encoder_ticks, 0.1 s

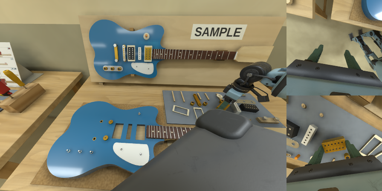R joints 106 119 -89 116 -89 80 -5, 234 -601 891, -1 0 -100, -6 100 0, 69. L joints 127 85 -78 126 104 -107 8, 355 399 1032, 0 0 -100, -59 -81 0, 70. Torso joints 397. Base. Head -32 45. Camera 187 -43 1303, 60 -37 -71, -53 -85 0
3249,3398,1039,3372,1034,2955,1987,69,3490,3010,1165,3485,3230,830,2135,70,397,0,0,2048,1685,2560

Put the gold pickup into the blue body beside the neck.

3255,3404,1121,3379,1070,3035,1986,60,3489,3010,1165,3485,3229,831,2134,69,397,0,0,2048,1686,2560
